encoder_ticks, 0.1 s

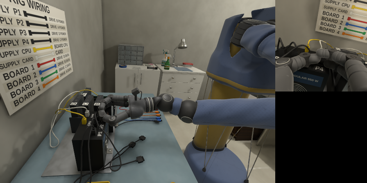R joints 74 4 118 114 -29 -33 18, 384 -1002 965, 11 -99 -10, -98 -12 15, 0, tips 0 -12 158, 15 -2 157, -15 17 163. Torso joints 684. Base. Camera 787 -902 1231, -91 9 -41, 7 100 7
2890,2099,3391,3344,1724,1668,2252,0,0,-12,158,15,-2,157,-15,17,163,684,0,0,2048

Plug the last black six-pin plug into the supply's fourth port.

2889,2100,3393,3343,1723,1668,2255,0,0,-14,158,15,0,157,-15,18,163,683,0,0,2048
